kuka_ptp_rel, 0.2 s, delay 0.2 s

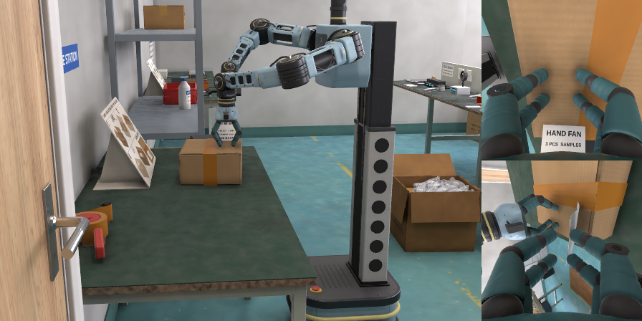R joints 104 35 -129 100 -16 22 -82, 480 4 964, 7 78 -62, -5 -62 -79, 14, tips 19 -14 131, 19 17 131, -19 14 131, -19 -14 131. L joints 73 39 -88 92 76 -82 -131, 493 165 879, 0 0 -100, 100 -8 0, 32, tips 19 24 131, 19 -24 131, -19 -24 131, -19 23 131. Torso joints 731. Base. Camera 602 2203 1328, -8 -97 -25, -100 8 -1

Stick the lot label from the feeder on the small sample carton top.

R: PTP_REL {A1 -0.07, A2 0.12, A3 -0.10, A4 0.42, A5 -0.31, A6 -0.95, A7 -0.20}
R: GRIP(6.5)
R: SET_thumb({thumb_x 0.0, thumb_y 2.5, thumb_z 0.0})
R: SET_middle({middle_x 0.0, middle_y -1.9, middle_z 0.0})
R: SET_ring({ring_x 0.0, ring_y 2.4, ring_z 0.0})
L: GRIP(32.8)
